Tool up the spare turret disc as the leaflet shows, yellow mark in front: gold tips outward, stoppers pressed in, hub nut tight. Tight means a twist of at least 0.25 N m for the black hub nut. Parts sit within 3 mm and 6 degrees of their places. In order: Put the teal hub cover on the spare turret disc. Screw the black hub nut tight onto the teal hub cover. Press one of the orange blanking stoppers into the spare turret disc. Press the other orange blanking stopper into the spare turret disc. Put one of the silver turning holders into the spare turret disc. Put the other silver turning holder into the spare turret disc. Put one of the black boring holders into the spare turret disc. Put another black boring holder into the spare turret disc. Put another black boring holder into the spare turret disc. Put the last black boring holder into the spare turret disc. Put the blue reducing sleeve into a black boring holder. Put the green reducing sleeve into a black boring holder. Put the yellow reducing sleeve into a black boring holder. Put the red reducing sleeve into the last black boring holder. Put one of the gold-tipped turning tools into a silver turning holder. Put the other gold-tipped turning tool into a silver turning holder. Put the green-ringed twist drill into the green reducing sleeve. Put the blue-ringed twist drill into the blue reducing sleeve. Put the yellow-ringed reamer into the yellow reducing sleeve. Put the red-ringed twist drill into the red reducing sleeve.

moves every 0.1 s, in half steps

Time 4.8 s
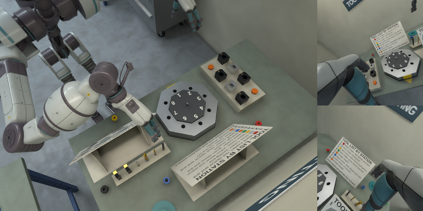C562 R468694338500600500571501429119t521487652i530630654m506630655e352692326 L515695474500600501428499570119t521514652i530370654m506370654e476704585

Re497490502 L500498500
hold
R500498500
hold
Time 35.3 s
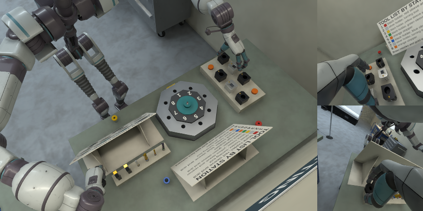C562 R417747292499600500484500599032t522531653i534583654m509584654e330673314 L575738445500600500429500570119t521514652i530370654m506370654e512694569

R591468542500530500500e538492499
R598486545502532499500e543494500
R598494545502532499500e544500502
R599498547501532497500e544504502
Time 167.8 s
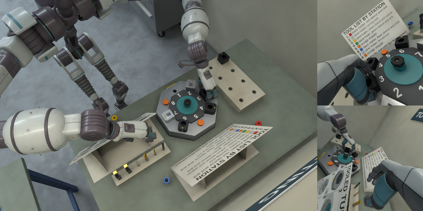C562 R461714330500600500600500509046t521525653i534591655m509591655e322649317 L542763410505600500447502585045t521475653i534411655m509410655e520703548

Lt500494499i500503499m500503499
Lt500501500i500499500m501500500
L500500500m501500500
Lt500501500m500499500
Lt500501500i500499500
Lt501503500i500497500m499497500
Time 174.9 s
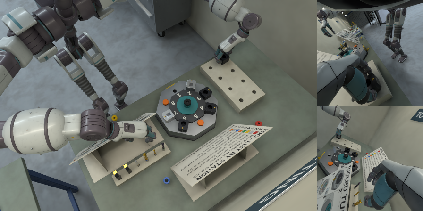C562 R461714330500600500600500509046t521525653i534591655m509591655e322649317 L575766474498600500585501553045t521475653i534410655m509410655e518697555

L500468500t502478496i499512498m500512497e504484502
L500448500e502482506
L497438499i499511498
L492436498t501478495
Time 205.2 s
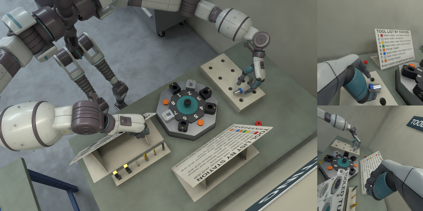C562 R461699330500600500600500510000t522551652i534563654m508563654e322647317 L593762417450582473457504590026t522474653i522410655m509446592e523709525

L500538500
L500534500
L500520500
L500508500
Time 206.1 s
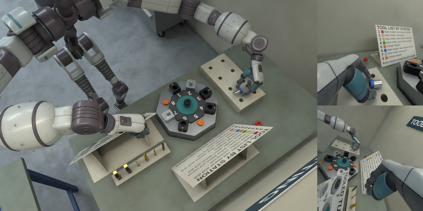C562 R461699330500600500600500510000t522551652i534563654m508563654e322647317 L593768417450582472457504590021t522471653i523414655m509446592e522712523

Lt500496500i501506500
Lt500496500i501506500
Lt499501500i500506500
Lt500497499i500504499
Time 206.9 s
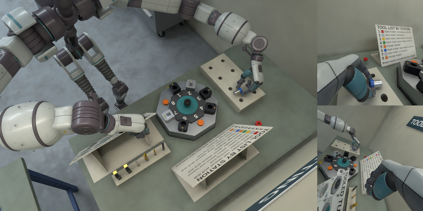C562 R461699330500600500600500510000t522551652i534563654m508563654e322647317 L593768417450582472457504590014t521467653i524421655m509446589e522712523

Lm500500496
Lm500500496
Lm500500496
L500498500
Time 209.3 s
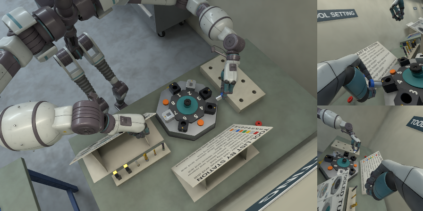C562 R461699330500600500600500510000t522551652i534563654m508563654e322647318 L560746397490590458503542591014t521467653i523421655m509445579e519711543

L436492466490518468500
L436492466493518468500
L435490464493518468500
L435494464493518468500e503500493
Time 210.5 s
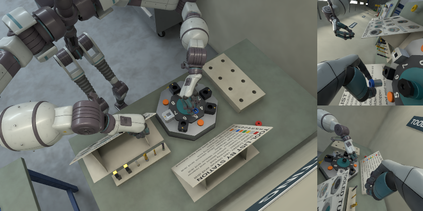C562 R461699330500600500600500510000t522551652i534563654m508563654e322647317 L522742374536575445563524574015t523467653i523421655m509444579e520715534

L439494466502514467500e507504459
L444498470503512469500
L457512476502508474500t500488497
L469528482502506482500
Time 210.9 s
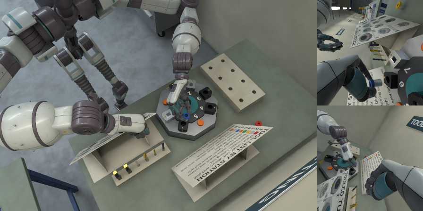C562 R461699330500600500600500510000t522551652i534563654m508563654e322647317 L511742368547567442573507568015t523467653i523421655m509444579e520717526

L482532491501504490500
L492528498
L498518501
hold
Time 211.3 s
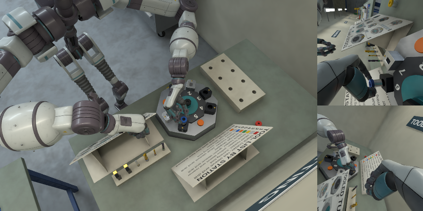C562 R461699330500600500600500510000t522551652i534563654m508563654e322647317 L508747366549565442574504567014t523467653i523421655m509444579e519720525

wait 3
L500500500
hold
hold
L500498500502500499500
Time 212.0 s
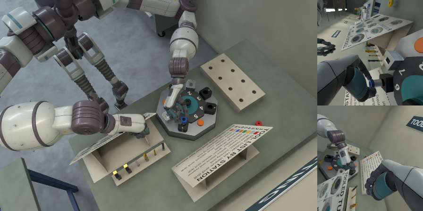C562 R461699330500600500600500510000t522551652i534563654m508563654e322647317 L508747366549565442574504567014t523467653i523421655m509444579e519720525

hold
hold
L498500501
hold
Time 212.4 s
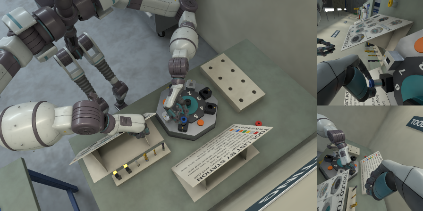C562 R461699330500600500600500510000t522551652i534563654m508563654e322647317 L508747366549565442574503567014t523467653i523421655m509444579e519720524

L500500500t499488497
hold
L500504500
L500508500
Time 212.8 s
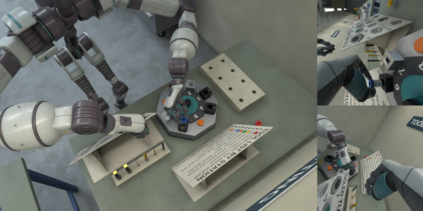C562 R461699330500600500600500510000t522551652i534563654m508563654e322647317 L508748366549565442574503567014t521467653i523421655m509444579e519720524

L500510500
L500510500
L500512500
L500514500
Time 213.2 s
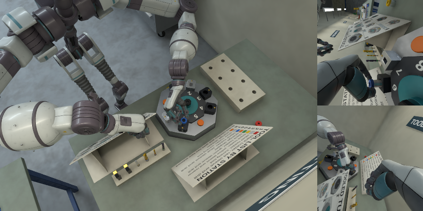C562 R461699330500600500600500510000t522551652i534563654m508563654e322647317 L508750366549565442574503567014t521467653i523421655m509444579e519721525

L500520500
L500524500
L500524500
L500520500
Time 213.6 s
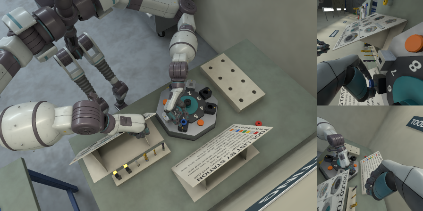C562 R461699330500600500600500510000t522551652i534563654m508563654e322647317 L508755366549565442574503567014t521467653i523421655m509444579e518723525

L498514501
hold
hold
hold
Lt501494499i501506499
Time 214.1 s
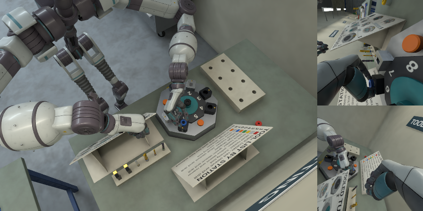C562 R461699330500600500600500510000t522551652i534563654m508563654e322647317 L508757366549565442574503567014t521467653i523421655m509444579e517724525

Lt501500500i500501500
Lt500501500i500499500
hold
Lt500501500i500499500
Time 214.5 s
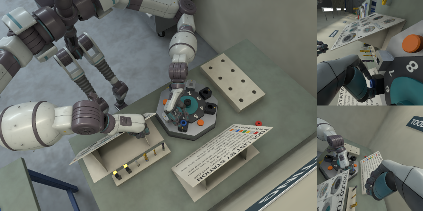C562 R461699330500600500600500510000t522551652i534563654m508563654e322647317 L508757366549565442574503567017t521469653i523419655m509444579e517724525

hold
Lt499505500i499495500m500500501
Lt500507500i499492500m500501506
Lt500505500m500502509
Lt500501500m500502509
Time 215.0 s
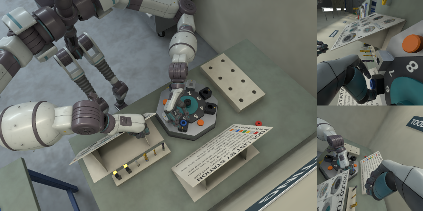C562 R461699330500600500600500510000t522551652i534563654m508563654e322647317 L508756366549565442574503567026t521475653i522411655m509446584e517724525

R499502498500502500500t501506498 L502498499m500500507
R497510488500504500500t500500499i500503500m501503499 L503484501m500500503
R492522474500508500500t500487501i501514502m501514501 L503466505499498503500m500500503
R485538452500514500500t500478501i501518501m500521501e481510501 L516450516502496506500m500500502
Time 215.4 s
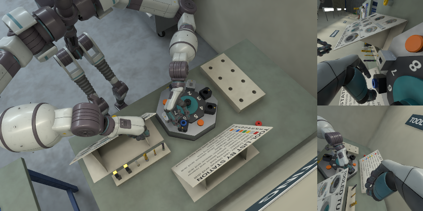C562 R460701327500600500600500507000t521549652i534568655m509568654e321648317 L509753367549565442574504567026t521474653i522410655m509446591e518722525

R479552437500520500500i500518500m500519501 L532442527502494511500
R477562426500524500500i499512499m500511500 L550436541504492517500
R475568423500526500500 L563436554507488522500
R475568420500526500500e481522501 L571432559508486523500
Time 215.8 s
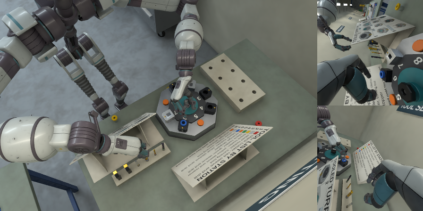C562 R455714313500600501599500490037t521530653i534586655m509587654e316653317 L518740375545572448569510572026t521474653i522410655m509446592e521713533

R474566419498526501500e481518501 L569434560508488523500
R475566420497526499500e486520500 L569434560510488522500
R475568420497526499500e487526499 L568436558510486522500
R475568420500526500500e492522498 L570434557510484522500e504454531
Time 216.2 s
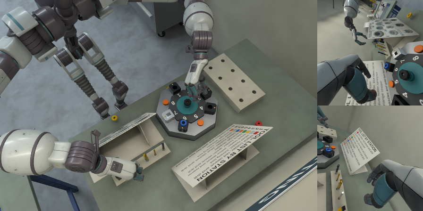C562 R450728295500600500596500471038t522529653i533587654m509587654e312657317 L532726388537582456559515579026t521474653i522410655m509446592e522702541

R474568421500526500500e494520499 L571436559510484522500
R475564420497526499500 L571432559511484519500
R474570421497526499500 L568438558512484521500
R475568420498526501500 L568436558512484521500
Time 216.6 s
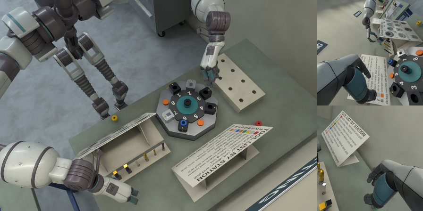C562 R444742279500600501588501453038t522529653i533587654m509587654e312662317 L547713401528590467547517587026t521474653i522410655m509446592e522694547

R475568420498526501500e512518497 L570436557512484518500
R477568419497524499500 L570436557514484517500
R476566422497524499500 L570436557514482517500
R479566430500524500500 L568436558514482517500
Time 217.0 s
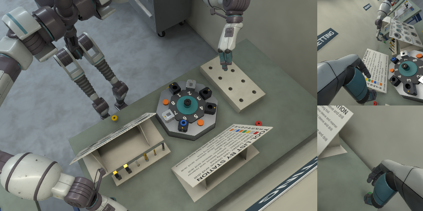C562 R439757261499600501578501438038t522529653i533587654m509587654e315667316 L561699414518596478534515593026t521474653i522410655m509446592e523688547

R483562442500520500500 L568436558514482517500e508464490
R490550463497512499500 L570436557514482514500
R496536483e513506498 L570438557514482514500
R501518497e509500499 L567438556514482514500
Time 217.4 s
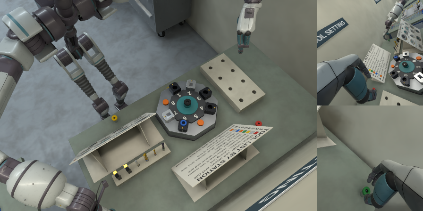C562 R436768253499600501572501430038t522529653i533587654m509587654e319672315 L575686427508599489520509598026t521474653i522410655m509446592e525680544

L566442555516484513500
L553456544514486510500
L538474532512488507500
L525498519
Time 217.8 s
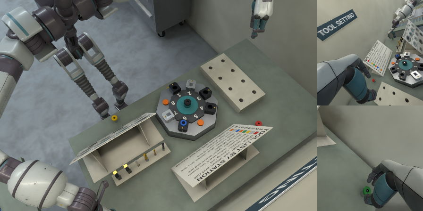C562 R436769253500600500572501431038t522529653i533587654m509587654e320672315 L586676438500600498509502600026t521474653i522410655m509446592e527674538

R500500500 L513514508504498499500
L504516502503498501500
hold
hold
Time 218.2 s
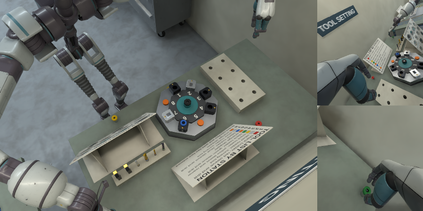C562 R436769253500600500572501431038t522529653i533587654m509587654e320672315 L588678439499600500507500600026t521474653i522410655m509446592e527675537

hold
hold
hold
hold
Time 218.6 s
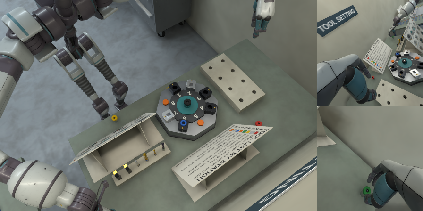C562 R436769253500600500572500431038t522529653i533587654m509587654e320672315 L588678439500600500507500600026t521474653i522410655m509446592e527675537

R502514499
R501530497500502500500
R499534498 L502502499
R499524498
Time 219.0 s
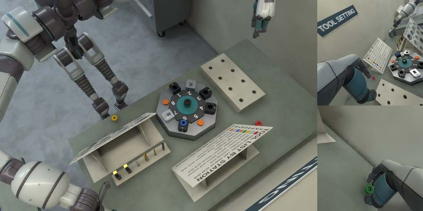C562 R436774253499600501571501430038t522529653i533587654m509587654e321674315 L588679439500600500507500600026t521474653i522410655m509446592e527675537

R500512500
R500504500
hold
hold
Rt500503500i500499500m500498500
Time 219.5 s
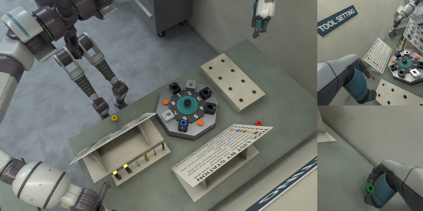C562 R436775253500600500571500430038t522529653i533587654m509587654e321675315 L588679439500600500507500600026t521474653i522410655m509446592e527675537

Rt500507500i500495500m500495500 L500500500
Rt500506500m500495500
Rt500505500i500495500m500495500
Rt500499500i500495500m500495500
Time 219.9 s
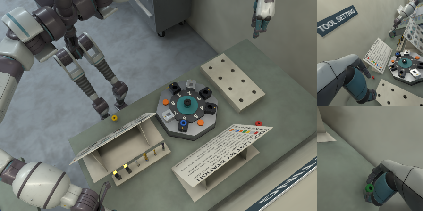C562 R436775253500600500571500430027t522535654i533581655m509582655e321675315 L588678439500600500507500600026t521474653i522410655m509446592e527675537

Ri500495500m500499500
Rt500502500i500500499m500499500
Rt500508499i500500499m500498499
Rt501512497i500499499m500496498
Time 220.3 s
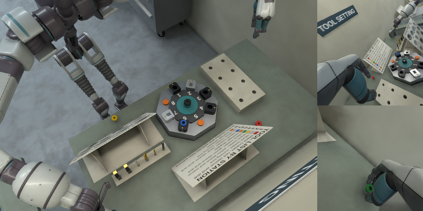C562 R436775253500600500571501430025t522535654i534580654m509581655e321675315 L588679439500600500507500600026t521474653i522410655m509446592e527675537

Rt500508498
R500496500t500508498i499497500
R501482502m499495498
R506466506i499496499
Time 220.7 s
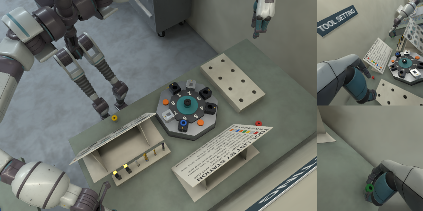C562 R436773253500600500571501430025t522536653i533581655m509581654e321674315 L588679439500600500507500600026t521474653i522410655m509446592e527675537

R516456520t500509498
R528456539501504502500i500495499e504478499
R547466560501506502500t501511497m500494498e522476497
R563476576500508500500e535484495
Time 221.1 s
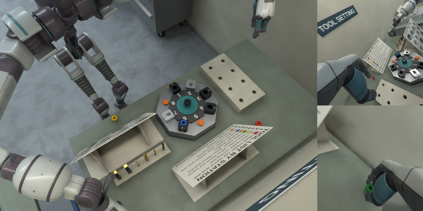C562 R444765262499600501569501428024t522536653i534580655m509581654e322670315 L588678439500600500507500600026t521474653i522410655m509446592e527675537

R569484584500508500500m500493498e537490497
R569482584500510500500i499494498e544490497
R567482585501510502500e551494497
R568484587501508502500e557496498
